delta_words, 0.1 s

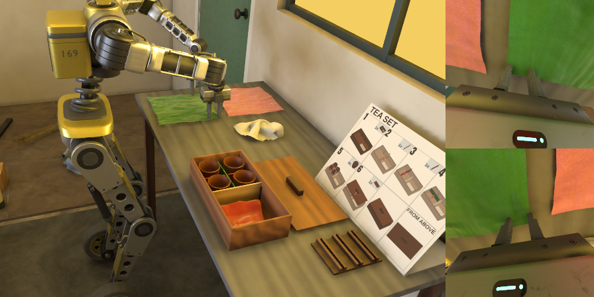R 18 789 1490, 0 100 0, 94 0 34, 31. L -63 789 1697, 0 100 0, -94 0 -35, 32. Base. Camera 803, 4 53 84, 100 -7 0

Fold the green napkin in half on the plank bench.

R left 3 down 1 near 2 close 10 L left 4 down 2 near 1 close 10
